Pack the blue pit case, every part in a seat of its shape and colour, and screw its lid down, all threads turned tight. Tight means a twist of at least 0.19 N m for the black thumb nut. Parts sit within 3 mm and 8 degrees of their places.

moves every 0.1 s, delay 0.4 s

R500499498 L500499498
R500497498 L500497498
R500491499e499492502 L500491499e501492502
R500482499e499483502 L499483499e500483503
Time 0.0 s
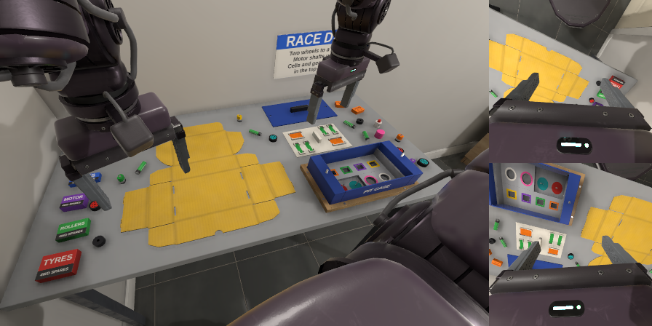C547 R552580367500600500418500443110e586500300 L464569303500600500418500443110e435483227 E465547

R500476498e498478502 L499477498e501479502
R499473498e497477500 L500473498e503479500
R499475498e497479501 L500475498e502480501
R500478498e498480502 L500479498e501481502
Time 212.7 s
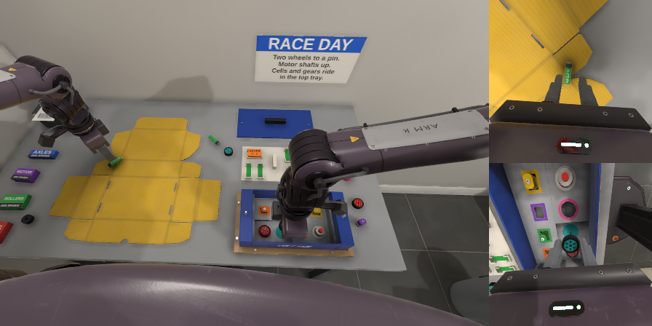C557 R528641294500600500496500400030e596544293 L393645354500600500430500572029e385543287 E507557

hold
hold
hold
hold
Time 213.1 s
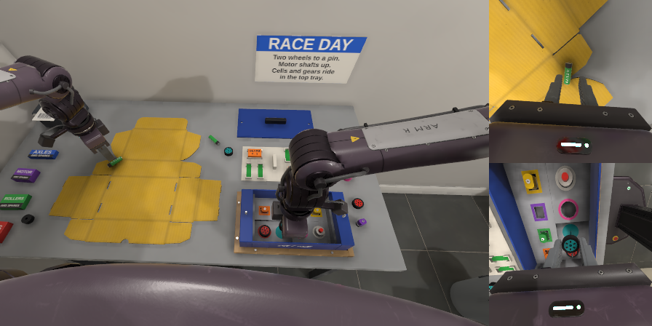C557 R529641294500600500496500400030e596544293 L393645354500600500430500572029e385543287 E507557

hold
hold
hold
hold
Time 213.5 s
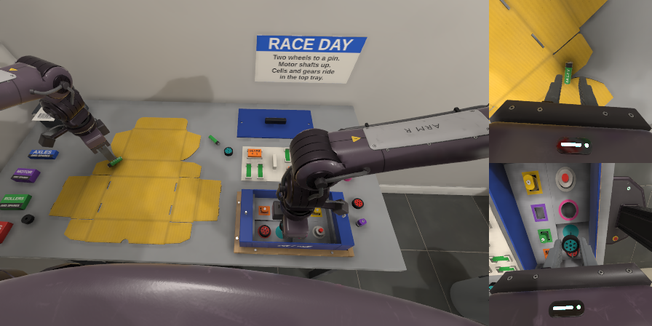C557 R529641294500600500496500400030e596544293 L393645354500600500430500572029e385543287 E507557

hold
hold
hold
hold
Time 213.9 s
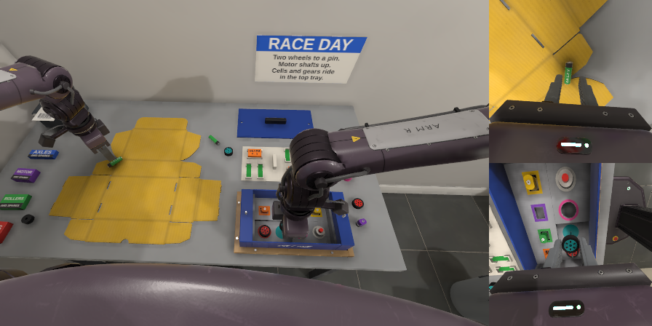C557 R529641294500600500496500400030e596544293 L393645354500600500430500572029e385543287 E507557

hold
hold
hold
hold
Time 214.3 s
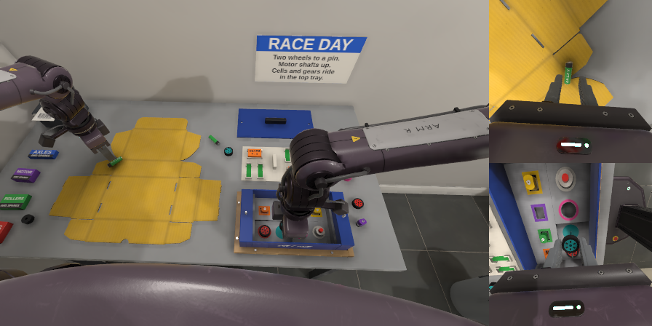C557 R529641294500600500496500400030e596544293 L393645354500600500430500572029e385543287 E507557

hold
hold
hold
hold
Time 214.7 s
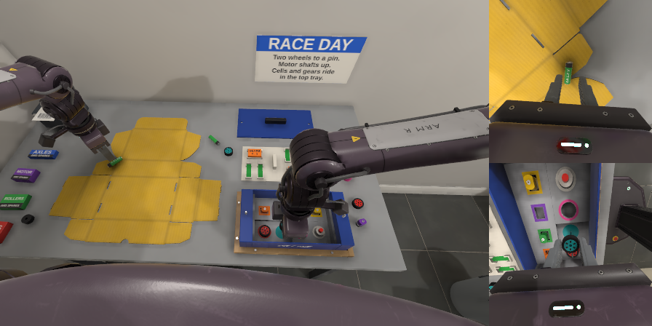C557 R529641294500600500496500400030e596544293 L393645354500600500430500572029e385543287 E507557

hold
hold
hold
hold
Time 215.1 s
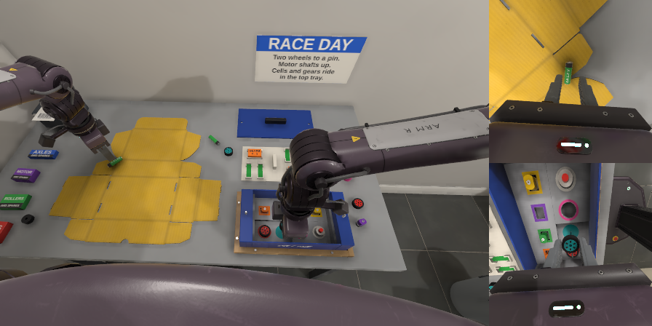C557 R529641294500600500496500400030e596544293 L393645354500600500430500572029e385543287 E507557

hold
hold
hold
hold
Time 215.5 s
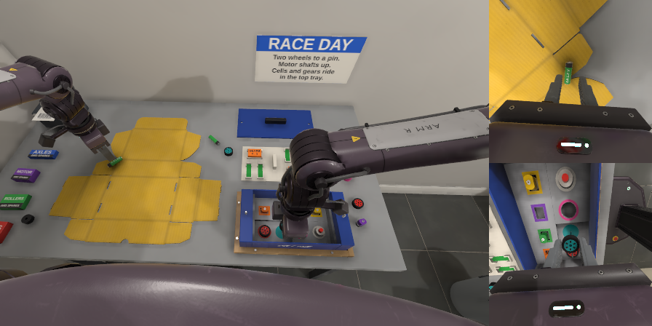C557 R529641294500600500496500400030e596544293 L393645354500600500430500572029e385543287 E507557

hold
hold
hold
hold
